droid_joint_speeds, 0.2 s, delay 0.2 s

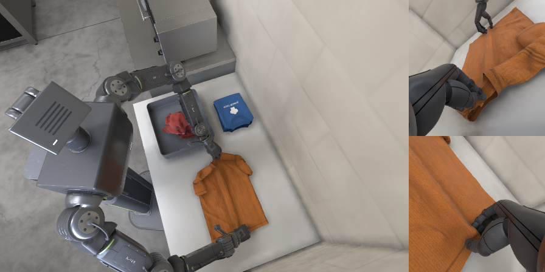R joints 38 31 -68 57 67 -24 -15, 558 -200 13, 1 0 -100, 84 54 1, 21, tips 14 22 104, 17 55 105, 4 56 105, -10 51 102, -23 52 92. L joints 47 50 -105 93 -28 -13 90, 422 155 40, 13 -12 -98, -69 70 -18, 0, tips 12 -44 102, 18 -38 104, 2 -43 107, -11 -38 102, -23 -39 92. Torso joints 899. Base. Camera 448 -218 1208, -7 39 -92, 100 5 -5

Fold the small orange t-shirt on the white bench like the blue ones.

[0.01, -0.01, 0.02, -0.05, 0.10, 0.00, -0.11, 0.73, 0.000, 0.000, 0.000, 0.000, 0.000, 0.000, 0.000, 0.000, 0.000, 0.000, 0.000, 0.000, 0.000, 0.000, 0.000, -0.19, -0.02, 0.22, -0.08, -0.15, 0.09, 0.05, 0.99, 0.000, 0.000, 0.000, 0.000, 0.000, 0.000, 0.000, 0.000, 0.000, 0.000, 0.000, 0.000, 0.000, 0.000, 0.000, 0.000, 0.000, 0.000, 0.00]
